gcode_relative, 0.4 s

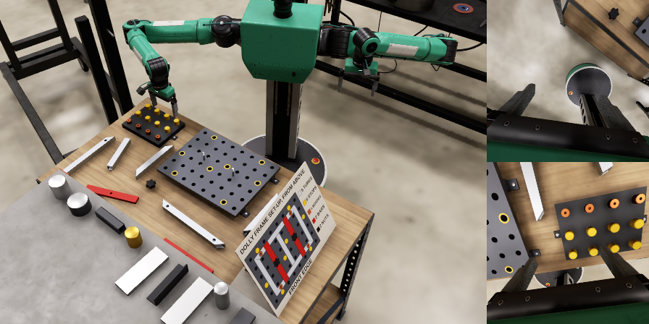R 424 -429 154, 0 0 -100, -41 -91 0, 110. L 382 333 332, 0 0 -100, 0 -100 0, 110. Base. Camera 1780 252 1411, -66 -17 -74, -22 97 -3

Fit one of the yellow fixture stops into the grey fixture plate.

T1 G91 G1 X0.1 Y0.2 Z0.7
